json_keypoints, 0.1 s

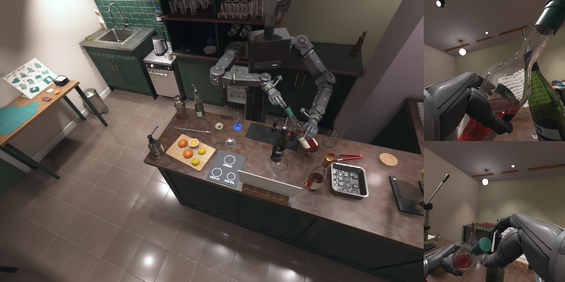R 573 16 339, 57 57 -60, 81 -26 52, 50, tips 13 8 104, 20 70 105, 5 71 105, -8 34 56, -18 33 50. L 701 118 207, 53 -64 -56, -73 0 -68, 71, tips 14 5 104, 15 -83 106, 3 -74 106, -11 -74 103, -23 -79 90. Base. Camera 1430 -316 1141, -61 -8 -79, 0 99 -10
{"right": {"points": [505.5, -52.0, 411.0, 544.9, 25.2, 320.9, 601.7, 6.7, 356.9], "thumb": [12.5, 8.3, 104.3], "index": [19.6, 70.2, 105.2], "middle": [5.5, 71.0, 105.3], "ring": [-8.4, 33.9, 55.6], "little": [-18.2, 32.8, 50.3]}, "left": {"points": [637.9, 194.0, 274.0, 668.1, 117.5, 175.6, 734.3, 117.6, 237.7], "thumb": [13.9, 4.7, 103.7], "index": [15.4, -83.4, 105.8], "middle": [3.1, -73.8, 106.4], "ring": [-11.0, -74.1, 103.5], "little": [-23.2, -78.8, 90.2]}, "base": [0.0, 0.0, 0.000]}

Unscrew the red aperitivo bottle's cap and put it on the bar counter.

{"right": {"points": [505.0, -53.0, 411.8, 544.4, 24.2, 321.8, 601.3, 5.7, 357.9], "thumb": [12.8, 7.4, 104.1], "middle": [5.4, 71.0, 104.6], "ring": [-8.4, 33.9, 55.5], "little": [-18.1, 32.8, 50.5]}, "left": {"points": [635.6, 192.5, 276.9, 672.5, 116.9, 183.3, 727.2, 116.4, 236.0], "thumb": [15.9, -54.3, 93.7], "index": [16.0, -51.3, 106.5], "middle": [3.4, -56.6, 103.2], "ring": [-11.2, -67.2, 103.1], "little": [-23.0, -78.9, 90.2]}, "base": [0.0, 0.1, 0.000]}
